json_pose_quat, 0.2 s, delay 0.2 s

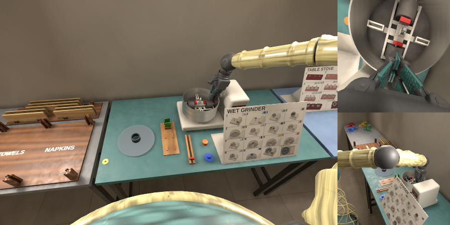R 791 -356 1015, 1 15 -99, 100 -2 1, 0. Base. Camera 130 -11 1615, 68 -8 -72, -12 -99 0
{"arm": {"position": [0.791, -0.356, 1.015], "rotation": [0.050, -0.714, -0.697, -0.055], "gripper": 0.000}, "base": [0.000, 0.000, 0.000]}

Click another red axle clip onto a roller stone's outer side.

{"arm": {"position": [0.790, -0.356, 1.009], "rotation": [0.049, -0.714, -0.696, -0.055]}}
